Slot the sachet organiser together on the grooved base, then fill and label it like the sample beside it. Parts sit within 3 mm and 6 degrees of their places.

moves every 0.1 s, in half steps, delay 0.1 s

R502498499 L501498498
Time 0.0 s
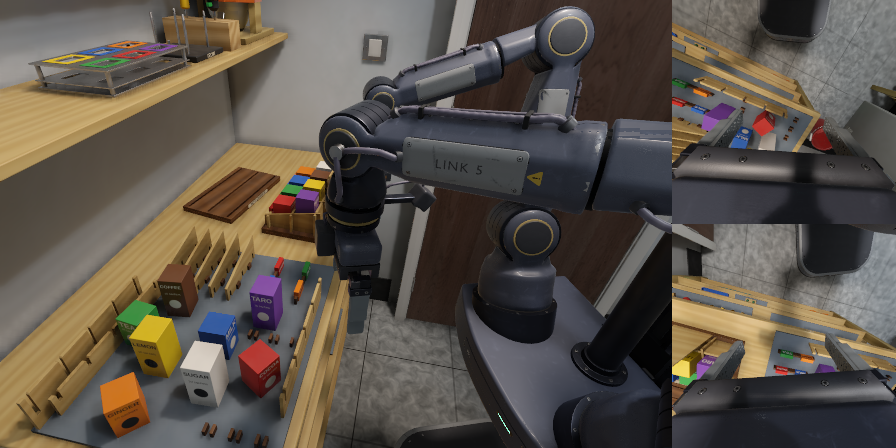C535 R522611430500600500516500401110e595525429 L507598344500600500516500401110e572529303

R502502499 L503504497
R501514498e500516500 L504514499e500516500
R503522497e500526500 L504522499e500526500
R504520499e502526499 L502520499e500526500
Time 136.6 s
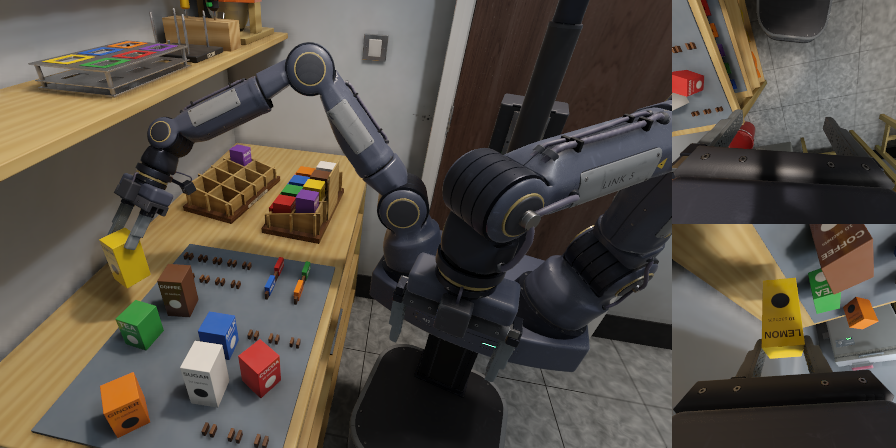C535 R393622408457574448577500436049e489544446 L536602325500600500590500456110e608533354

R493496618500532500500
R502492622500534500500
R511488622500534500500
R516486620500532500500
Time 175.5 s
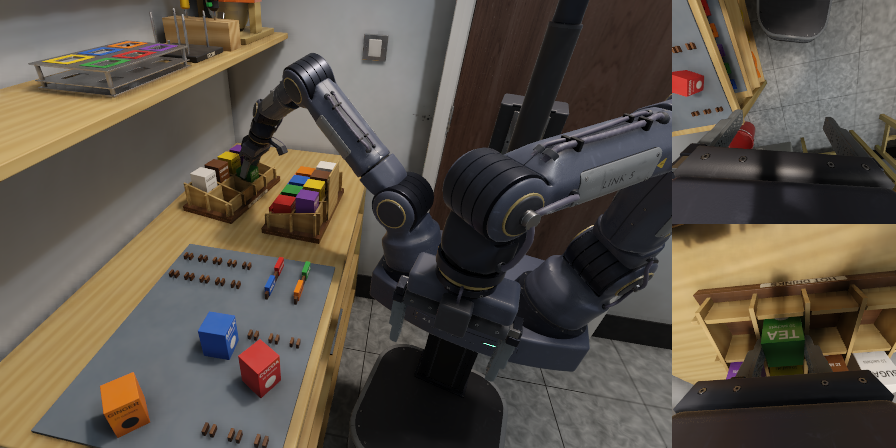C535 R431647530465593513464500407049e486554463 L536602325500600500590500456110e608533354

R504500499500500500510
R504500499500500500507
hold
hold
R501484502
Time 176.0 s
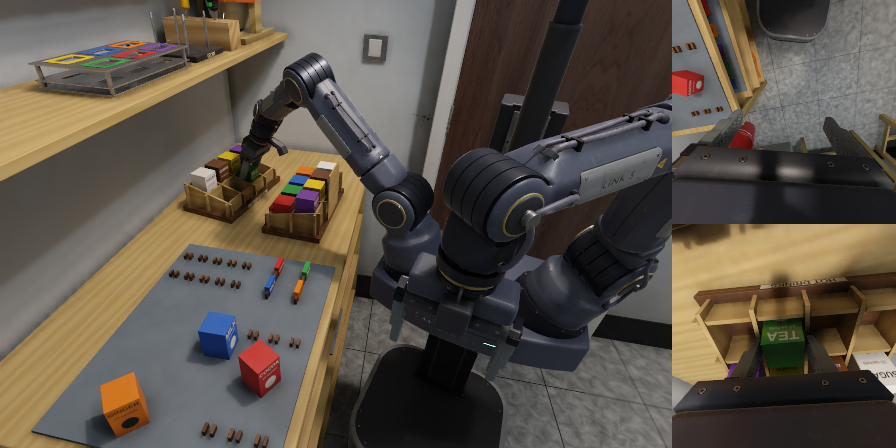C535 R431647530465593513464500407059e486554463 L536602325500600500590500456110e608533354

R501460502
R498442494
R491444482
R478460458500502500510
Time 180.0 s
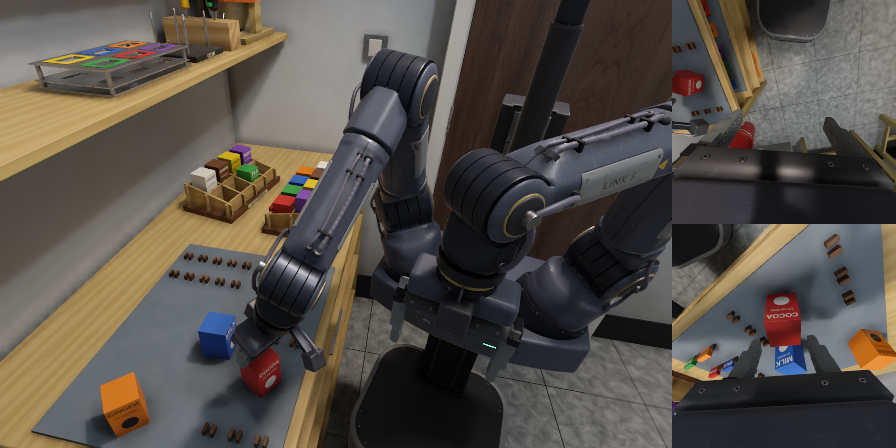C535 R471641353471592524435500424062e523537389 L536602324500600500590500456110e608533355

hold
hold
R501518502
R501536502
R501542502
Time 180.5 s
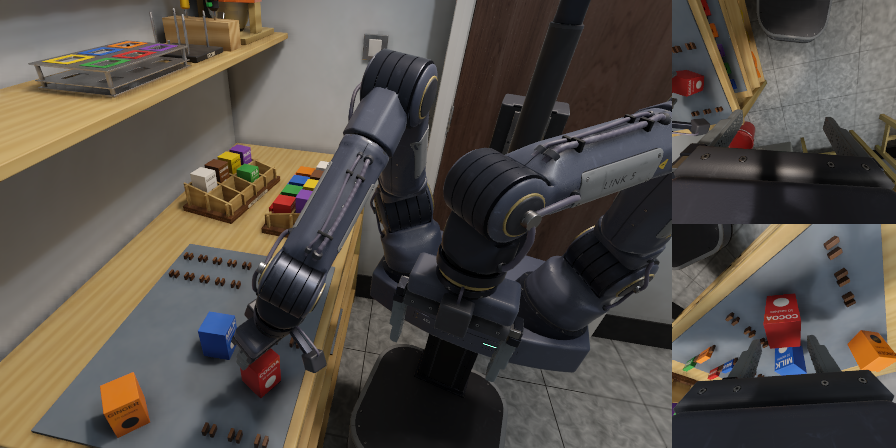C535 R471644353471593524435500424062e522539386 L536602325500600500590500456110e608533355

R501534502
R501520502
hold
hold
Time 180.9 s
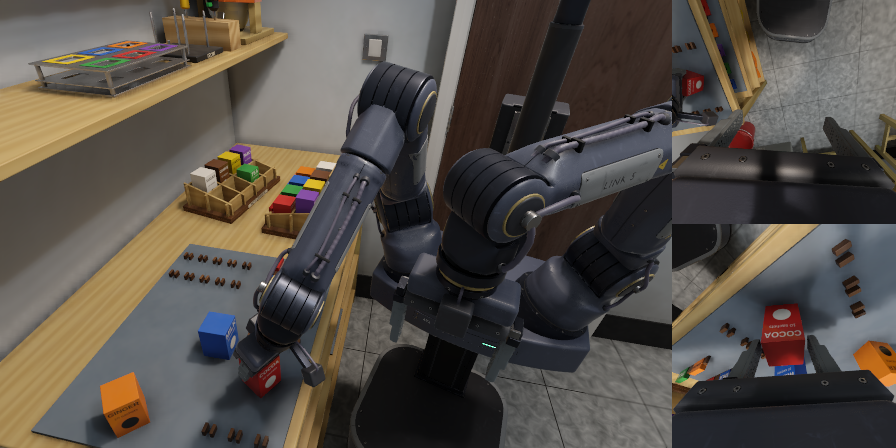C535 R471650353471593524435500424062e522541383 L536602324500600500590500456110e608533355

R503498503500500500496
hold
R502500501
hold
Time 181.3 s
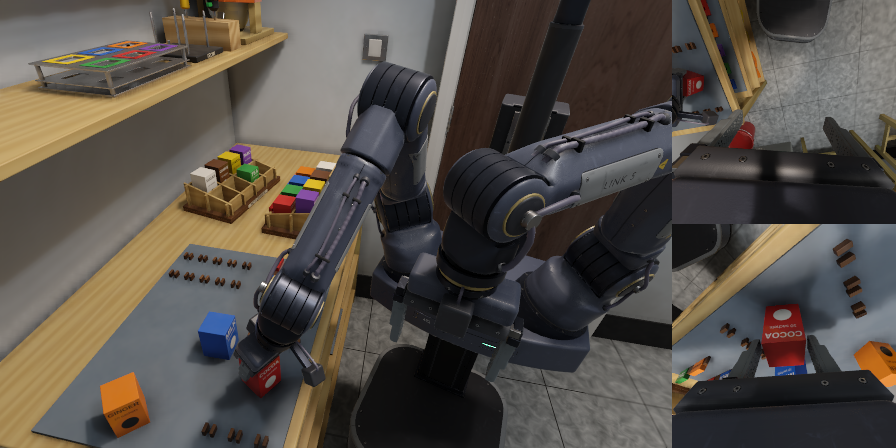C535 R471650353471593524435500424060e522541383 L536602325500600500590500456110e608533355

R500498500500500500496
R501498502500500500496
R501498502500500500496
R502498501500500500496
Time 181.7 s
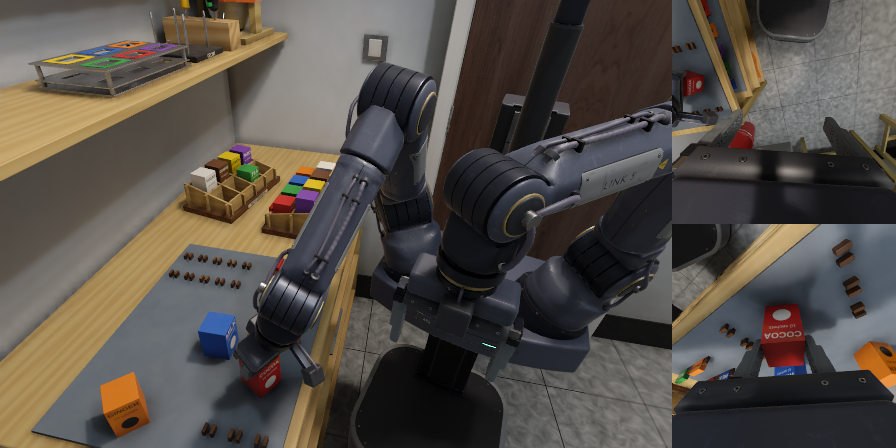C535 R471650353471593524435500424052e522541383 L536602324500600500590500456110e608533355

R502498501500500500496
R502498501500500500496
hold
R501498502500500500496
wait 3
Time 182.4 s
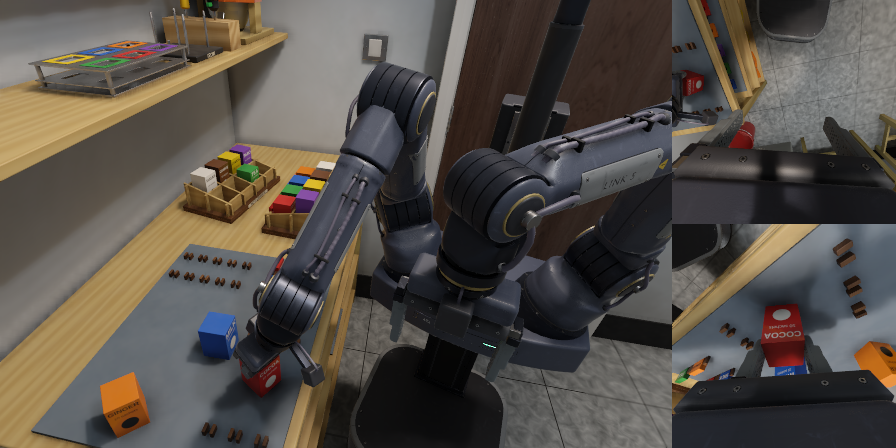C535 R471650353471593524435500424049e522541383 L536602324500600500590500456110e608533355

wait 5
R502472501
R499444502
R487418512
R470410527500498500500
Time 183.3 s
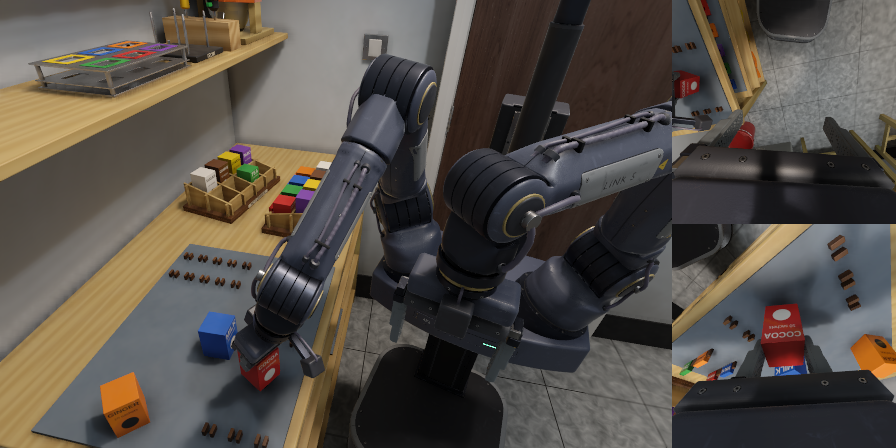C535 R470641354471593524436500424049e522537389 L536602324500600500590500456110e608533355

R455418541500496500500
R441432551
R431460565500496500500
R422480577500496500500
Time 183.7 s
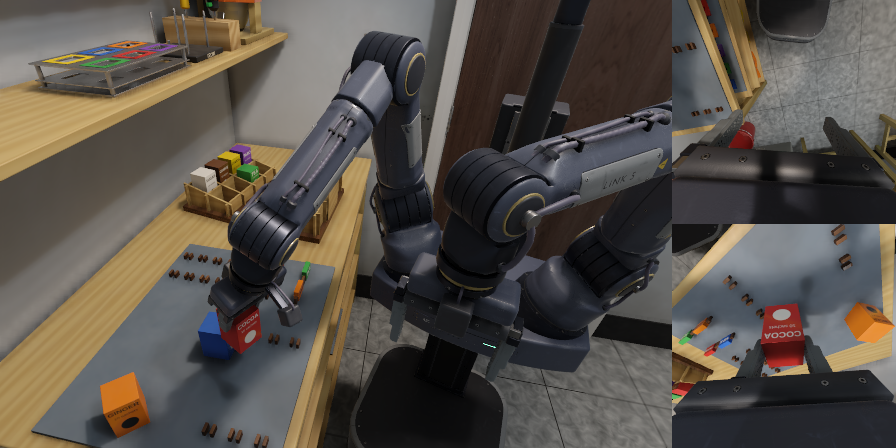C535 R458627364471593523438500422049e518532402 L536602325500600500590500456110e608533355

R422494588500494500500
R423496590501494502500
R428496592501494502500
R431496598
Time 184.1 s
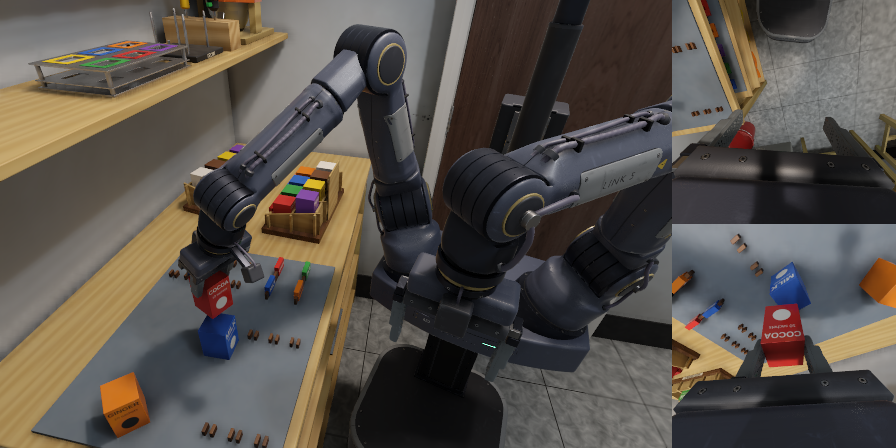C535 R441626382470593522441500419049e512532411 L536602325500600500590500456110e608533354

R438496600500496500500
R441496603501494502500
R449494603501494502500
R454494606500494500500
